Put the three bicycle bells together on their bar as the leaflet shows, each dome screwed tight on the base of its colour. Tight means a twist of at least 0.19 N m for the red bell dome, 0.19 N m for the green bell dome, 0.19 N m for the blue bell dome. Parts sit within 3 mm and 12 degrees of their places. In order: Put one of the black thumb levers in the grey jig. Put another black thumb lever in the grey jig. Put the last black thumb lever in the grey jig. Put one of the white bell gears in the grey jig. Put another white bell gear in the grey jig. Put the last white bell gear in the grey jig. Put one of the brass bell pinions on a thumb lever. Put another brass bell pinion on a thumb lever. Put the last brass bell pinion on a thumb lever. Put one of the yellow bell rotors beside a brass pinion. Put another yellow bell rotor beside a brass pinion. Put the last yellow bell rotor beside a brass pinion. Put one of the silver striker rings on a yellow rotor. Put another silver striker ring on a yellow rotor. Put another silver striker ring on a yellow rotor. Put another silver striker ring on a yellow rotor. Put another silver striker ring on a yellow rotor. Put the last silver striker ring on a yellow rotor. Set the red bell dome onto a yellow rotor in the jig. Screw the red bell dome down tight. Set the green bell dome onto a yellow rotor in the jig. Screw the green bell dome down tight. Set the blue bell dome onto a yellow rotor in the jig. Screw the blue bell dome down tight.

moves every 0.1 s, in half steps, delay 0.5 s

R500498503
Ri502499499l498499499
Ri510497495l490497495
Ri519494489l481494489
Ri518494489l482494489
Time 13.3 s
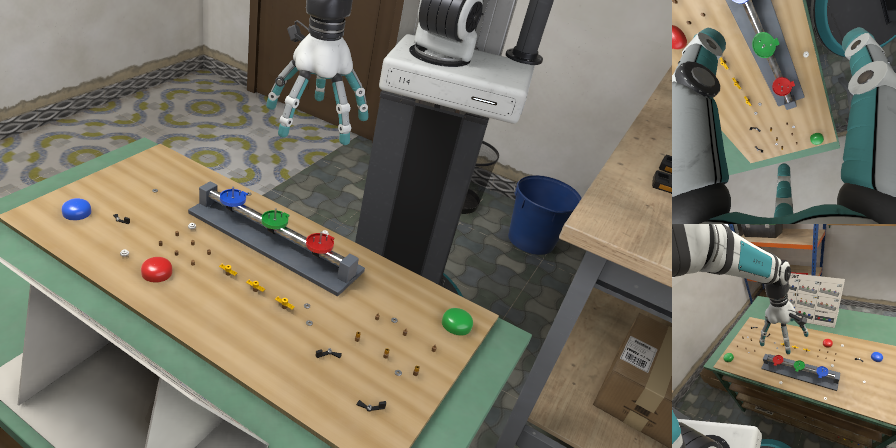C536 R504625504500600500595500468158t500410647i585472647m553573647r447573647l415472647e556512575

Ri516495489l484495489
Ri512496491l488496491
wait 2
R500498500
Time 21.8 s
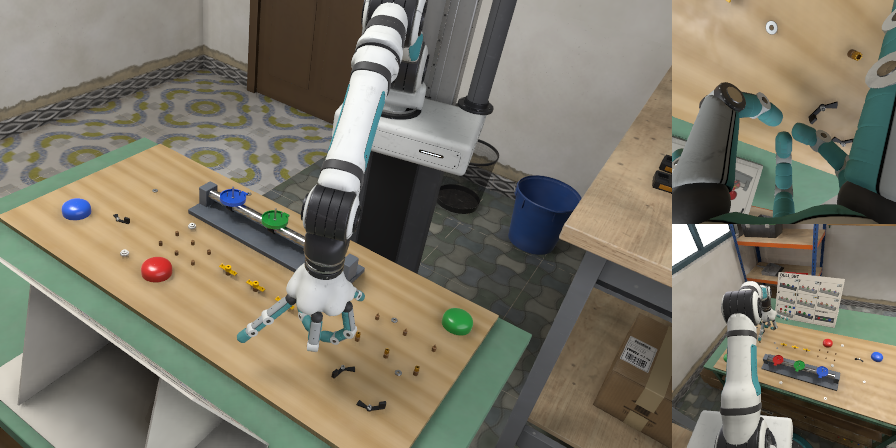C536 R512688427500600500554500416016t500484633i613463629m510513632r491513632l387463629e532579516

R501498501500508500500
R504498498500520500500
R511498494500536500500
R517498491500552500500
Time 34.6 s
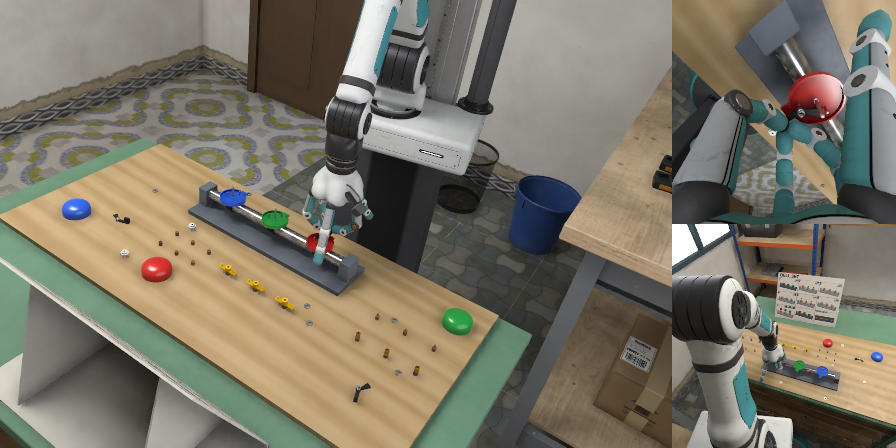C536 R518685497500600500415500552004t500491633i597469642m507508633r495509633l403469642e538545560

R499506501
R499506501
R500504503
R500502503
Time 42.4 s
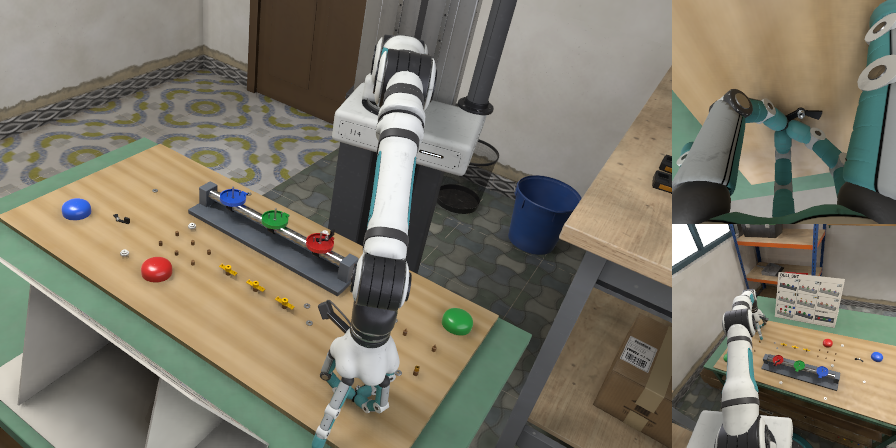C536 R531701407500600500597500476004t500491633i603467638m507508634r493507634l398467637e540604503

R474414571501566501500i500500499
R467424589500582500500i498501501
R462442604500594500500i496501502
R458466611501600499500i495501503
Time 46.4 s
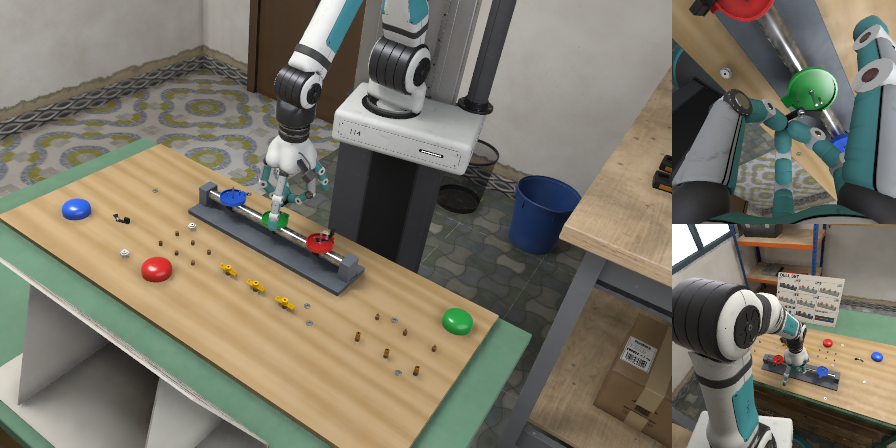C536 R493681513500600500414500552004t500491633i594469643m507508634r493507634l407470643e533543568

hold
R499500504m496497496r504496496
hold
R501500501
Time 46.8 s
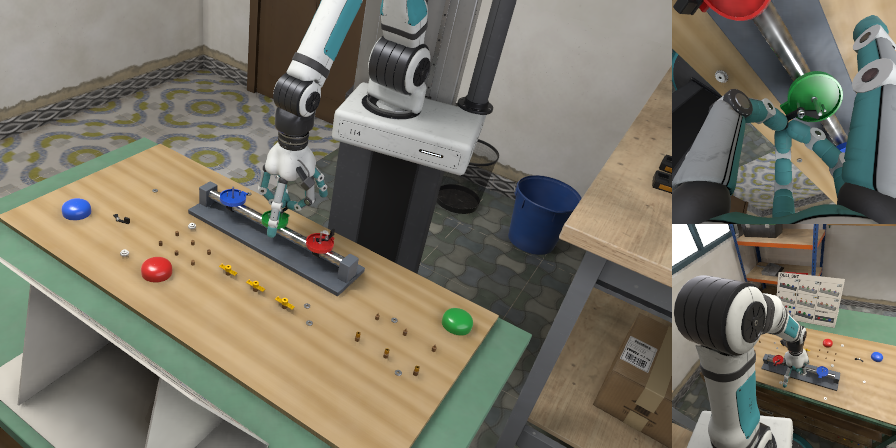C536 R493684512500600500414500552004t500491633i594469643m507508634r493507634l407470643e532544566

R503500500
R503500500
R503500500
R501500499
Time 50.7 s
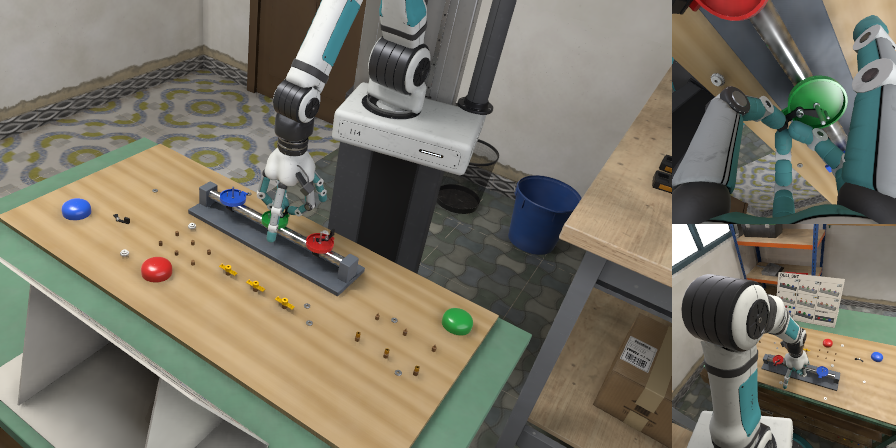C536 R493687512500600500414500552011t500487633i594469643m508510633r492510634l407470643e531544564

R496468502i512496493r500500499l490497494
R490462502499504499500i513496491l488496492
R473472500499510499500i512496491l488496491
R453486498500518500500i507498494r501500500l490497492
R428496496501528499500i509497492l494498495
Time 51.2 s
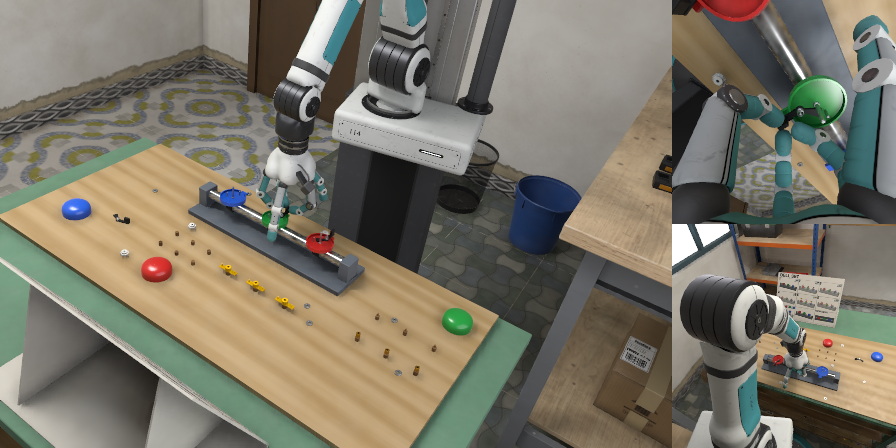C536 R493685512500600500414500552013t500486633i594469643m509512633r491511634l406469642e532544565

R406498496501536499500i507498494l496499497
R388500495500542500500i503499497l497499498
R379500493500546503500
R377500493501548501500
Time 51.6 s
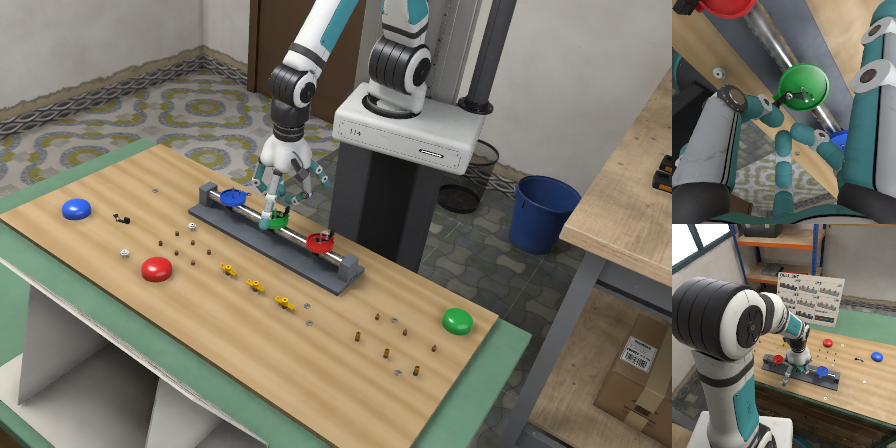C536 R488679512500600499418500558013t500486633i607465635m508512633r491511633l392465633e532543568

R377498493501548501500
R375498494500548503500
R377502493500546503500
R381512494499546501500
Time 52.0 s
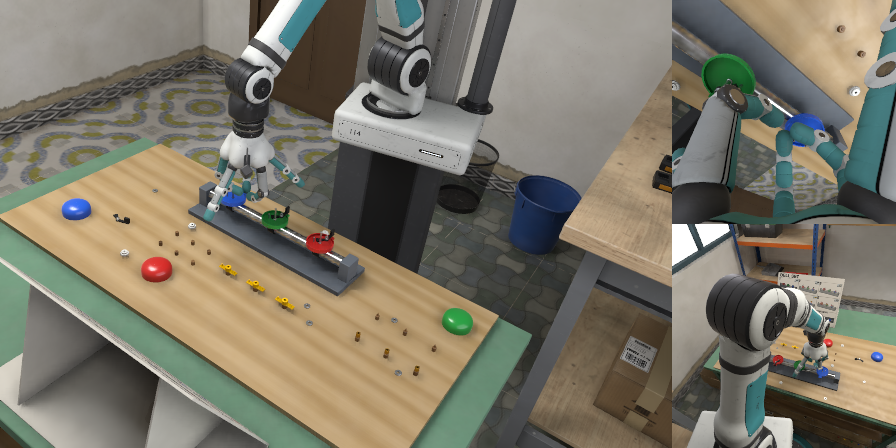C536 R465679511501600500439501580012t500486633i612463630m508512633r492512633l387463629e520548562

R386526494499544501500
R401540496500538503500
R420550495500530503500
R449542497499520501500
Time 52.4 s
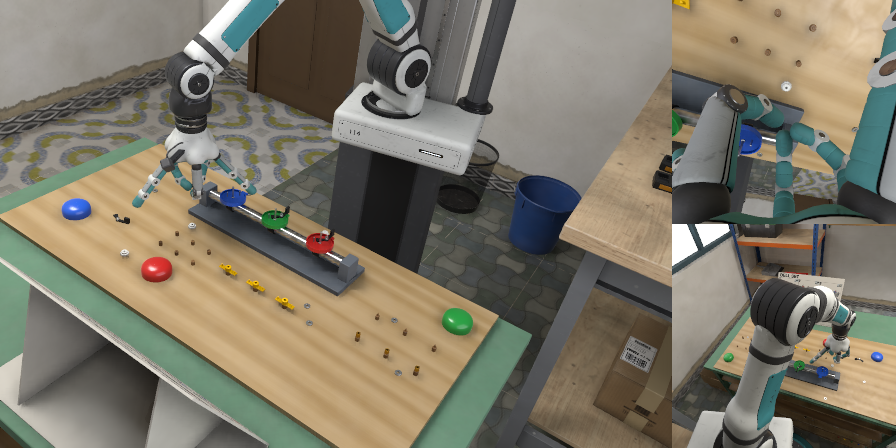C536 R439680509501600501471500596012t500486633i612463629m508512633r492512633l387463629e505557557

R470526497499512501500
R487510499500506503500
hold
hold
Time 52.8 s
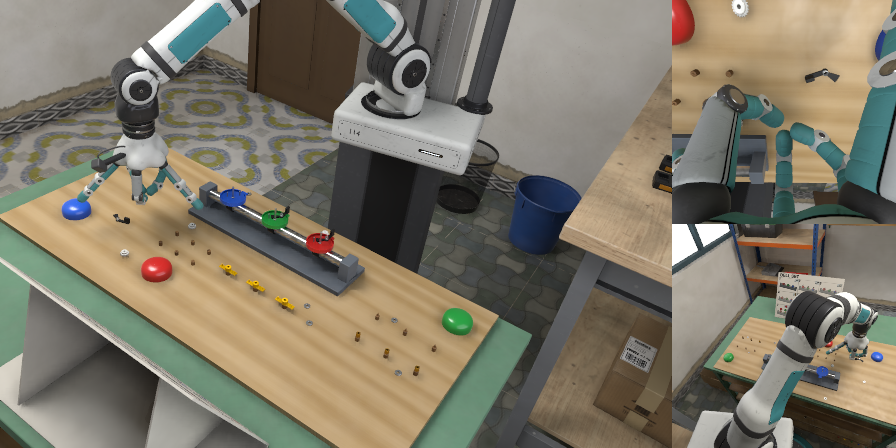C536 R417688508501600500499500600012t500486633i612463629m508512633r492512633l387463629e490571553

hold
hold
hold
R503496500
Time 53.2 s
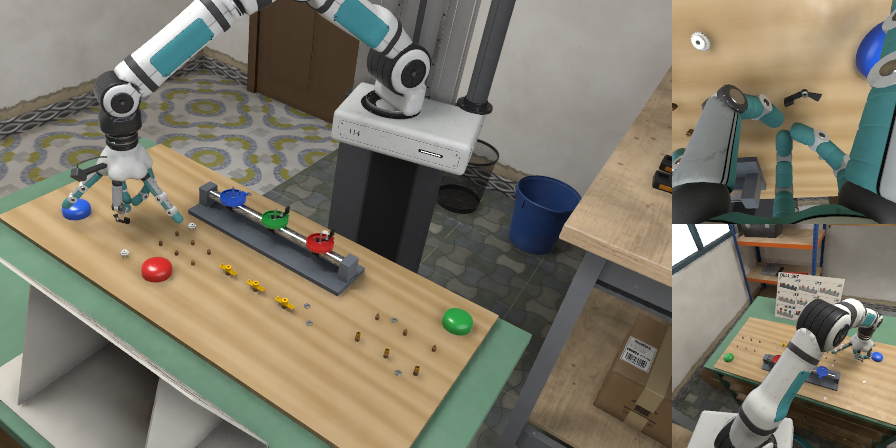C536 R412692508501600500505499600012t500486633i612463629m508512633r492512633l387463629e487575552

R506494500
hold
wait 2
R499502501t500498500m501501500r499501500
R496506502500502500500
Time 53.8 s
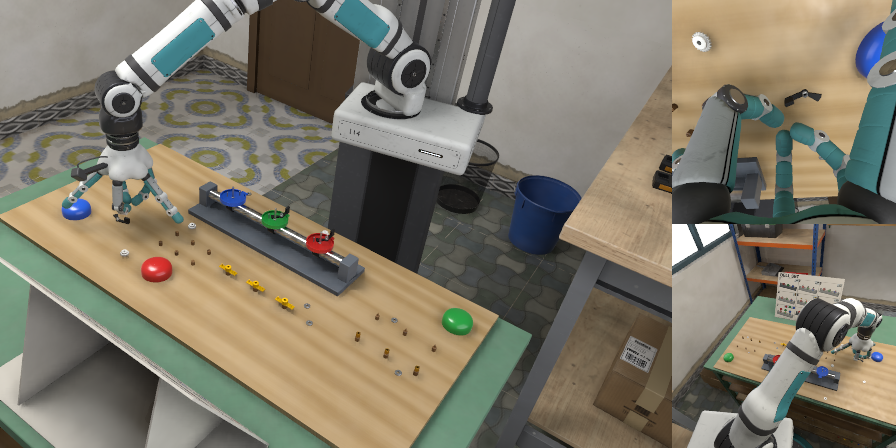C536 R413691508500600500505500600012t500486633i612463629m508512633r492512633l387463629e487575552

R493512502500504500500
R493518502500504500500
R494524503500504500500
R496528502
R499526501499502501500
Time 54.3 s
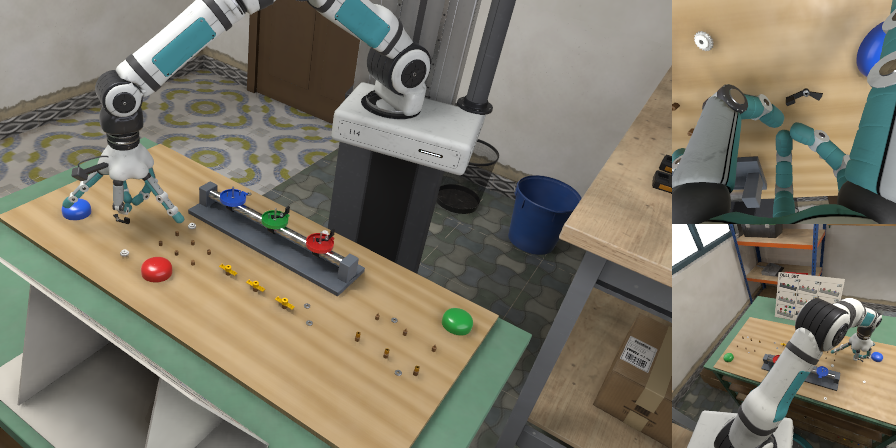C536 R413692508500600500505500600014t500485633i612463629m509512633r492512633l387463629e487575552

R501522501
R501512501
R501508501
hold
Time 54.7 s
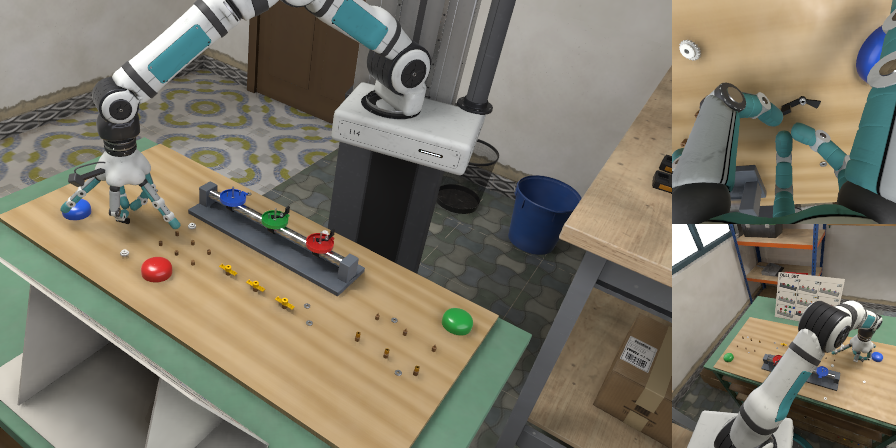C536 R411696508500600501508499600015t500484633i612463629m509513633r491512633l387463629e484579551

hold
hold
Rt500504500m498497500r502496500
Rt500505500m497496500r503495500
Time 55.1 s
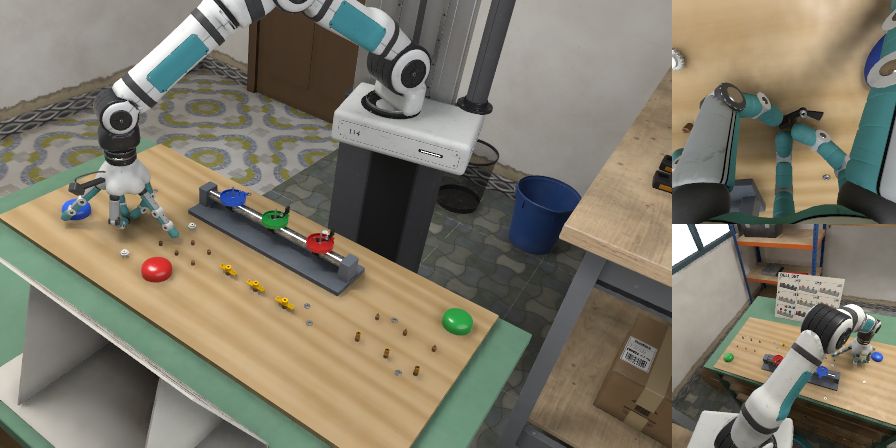C536 R411701508500600500509500600015t500484633i612463629m509513633r491512633l387463629e483581550

Rt500505500m497496500r504495500
Rt500506499m497495499r504495499
Rt500505499m496495499r505494500
Rt500501499m499499499r502498498
Rt500502497i497501502m498498497r503497496l502501501
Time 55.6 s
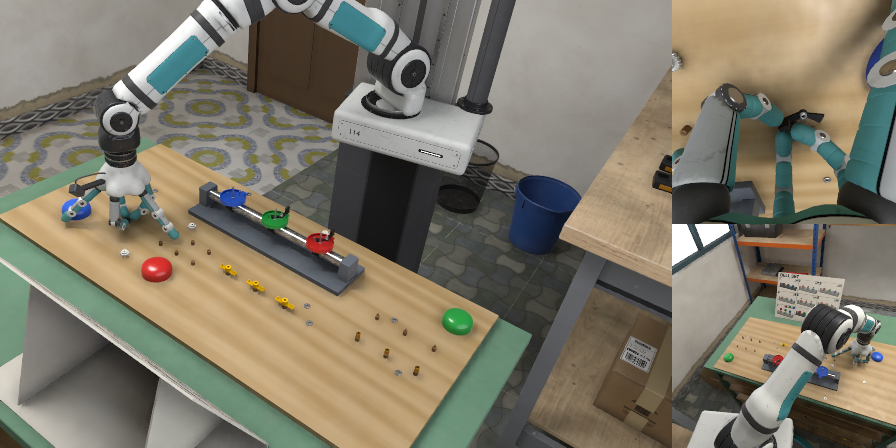C536 R411701508500600500509500600010t500487633i612463629m508511633r492510634l387463629e483581550

Rt500504496i494502505m497498496r503497495l505502505
Rt500505497i494502505m496497497l506502505
Ri494502505l506502505
Ri494502505l507502505
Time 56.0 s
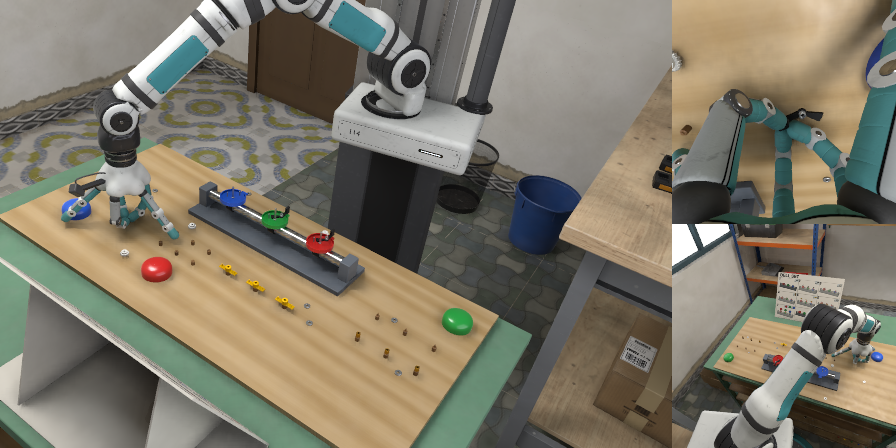C536 R411701508500600500509500600004t500490634i612463629m507508634r494507635l387463629e483580550

Ri494502504
Ri494502504m497496497
R501492501i494502504l499500499
R501482501i494502504
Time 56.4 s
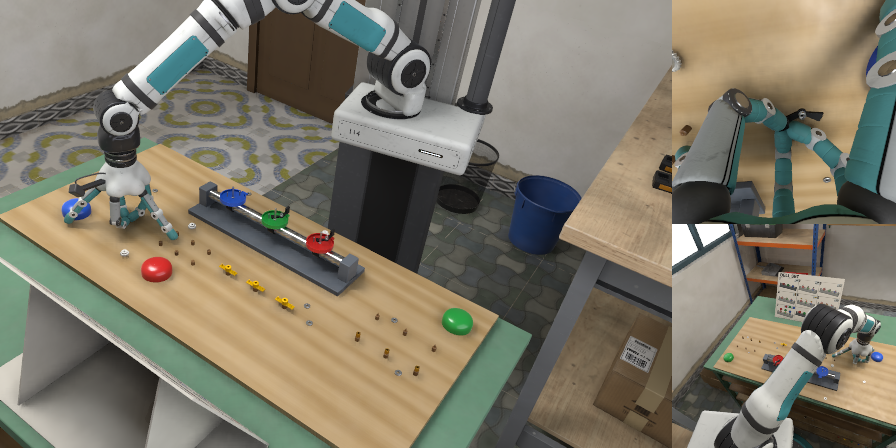C536 R411701508500600500509500600004t500491633i606465635m507508633r494507634l395466636e483581550

R503462503500498500500i494502504
R510438504500494500500
R524420509500486500500
R547412516500476500500
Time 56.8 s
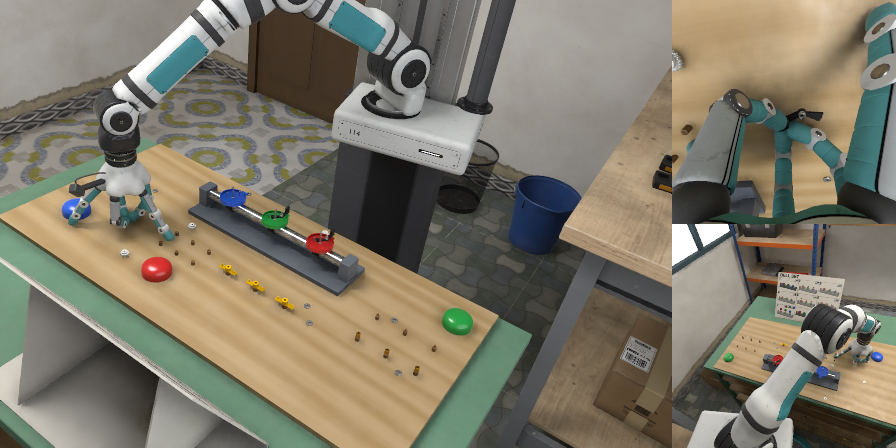C536 R411701508500600500509500600004t500491633i600468639m507508633r494507634l400468640e483580551

R572418525500460500500
R596432534500444500500
R615456540500434500500
R627476545501428499500
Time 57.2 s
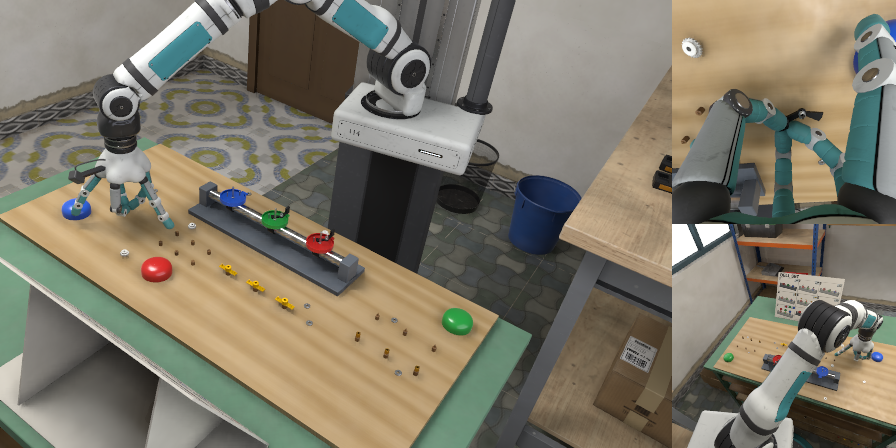C536 R413689509500600500504500600004t500491633i594469643m507508633r494507634l402469642e488573553

R630492548501426499500
R628498547501426499500
R618502543501432499500
R598508535501444499500
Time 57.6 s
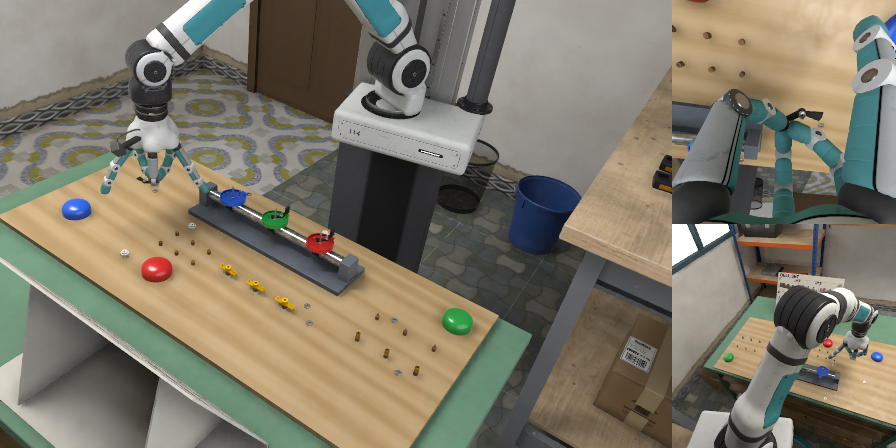C536 R432675515499600499467500594004t500491633i594469643m507508633r494507634l402469642e504556561

R572512525500458497500
R546512518500472497500
R526508510501486499500
Rm496496496r503497498
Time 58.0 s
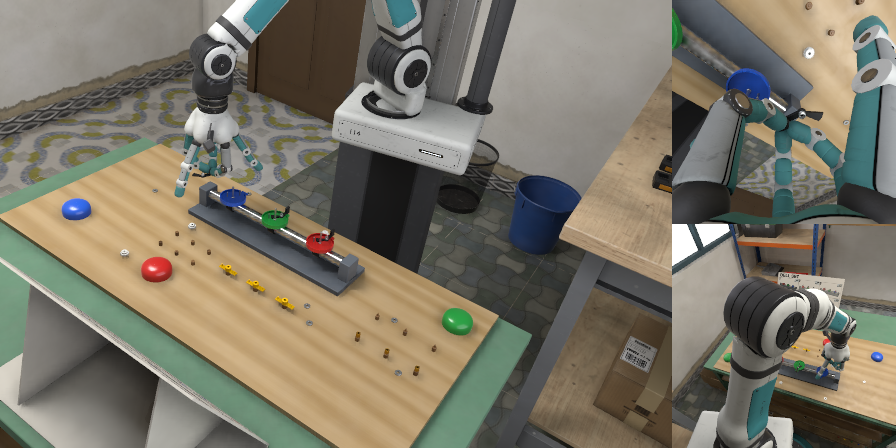C536 R458675524499600500423499564004t500491633i594469643m507508633r494507634l402469642e522545569

hold
hold
hold
hold
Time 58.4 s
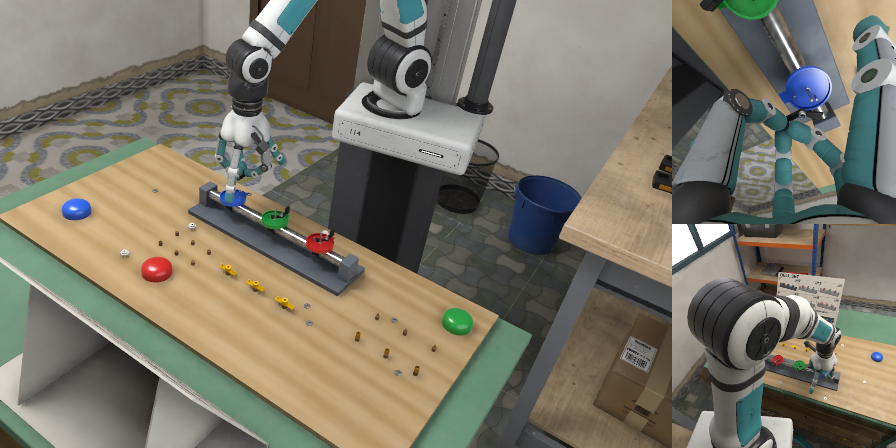C536 R470677528500600500411500545004t500491633i594469643m507508633r494507634l402469642e528543573

R499500501
hold
hold
R499498501
hold
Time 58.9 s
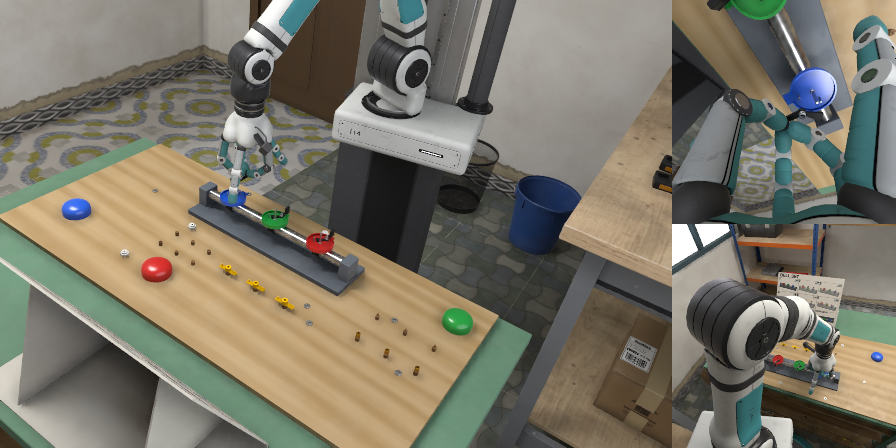C536 R470677528500600500411500545004t500491633i594469643m507508633r494507634l402469642e528543572

hold
R500502503500498500500
R500506503500496500500
R499514501500494500500
R497520503500494500500
R497522503500494500500
R500522503
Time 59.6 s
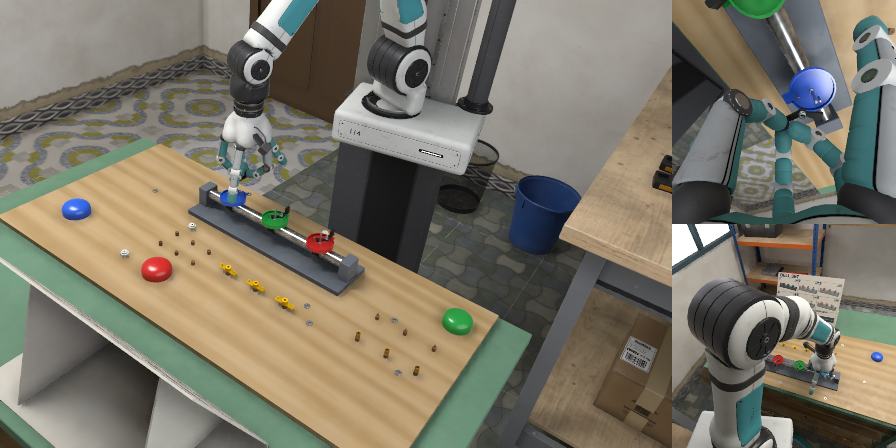C536 R470677528500600500411500545004t500491633i594469643m507508633r494507634l402469642e527543572

R501516501500496500500
R501510501500494500500
R500506500
hold
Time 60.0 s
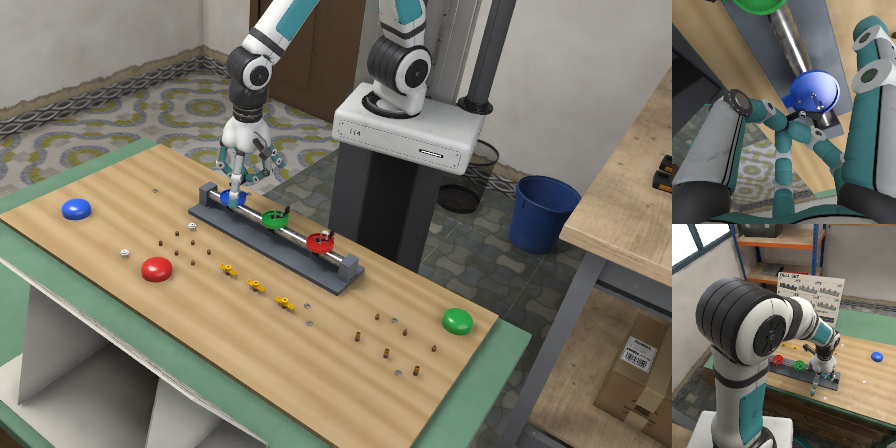C536 R469681529500600501409500541004t500491633i594469643m507508633r494507634l402469642e525544570

R500502503
R499500504
hold
R503498503
